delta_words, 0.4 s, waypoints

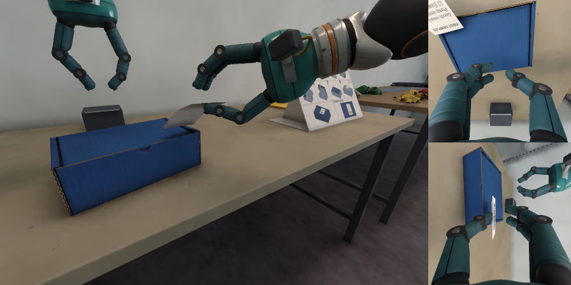R -8 34 285, -89 35 30, -26 -92 29, 22, tips 0 -20 146, 12 19 147, -12 19 147. L -208 15 341, -2 100 0, -87 -1 -49, 20, tips 0 19 145, 12 -18 146, -12 -18 147. Base. Head 0 22. Camera 977, 0 37 93, 100 0 0

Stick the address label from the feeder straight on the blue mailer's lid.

R left 9 up 7 near 5 open 1t500500500i500500500m500500500 L left 3 down 1 away 8 open 1t500500500i500500501m500500500 E500500
